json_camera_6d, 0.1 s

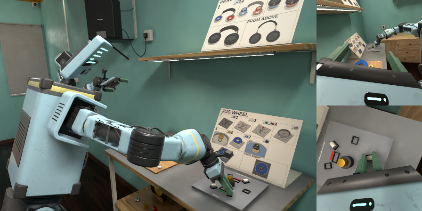R 279 328 853, 56 83 -2, -32 19 -93, 17. L -230 -121 1310, 76 15 -64, -61 51 -60, 110. Base. Camera 538, -5 -98 -19
{"right": {"position": [0.279, 0.328, 0.853], "rotation": [0.764, -0.527, -0.372, -0.318, 0.194, -0.928], "gripper": 0.017}, "left": {"position": [-0.230, -0.121, 1.310], "rotation": [-0.235, -0.844, -0.482, -0.610, 0.514, -0.603], "gripper": 0.110}, "base": [0.000, 0.000, 0.000]}

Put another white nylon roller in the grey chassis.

{"right": {"position": [0.280, 0.331, 0.853], "rotation": [0.767, -0.522, -0.373, -0.318, 0.195, -0.928], "gripper": 0.000}, "left": {"position": [-0.229, -0.120, 1.310], "rotation": [-0.235, -0.844, -0.483, -0.610, 0.515, -0.603], "gripper": 0.110}, "base": [0.000, 0.000, 0.000]}
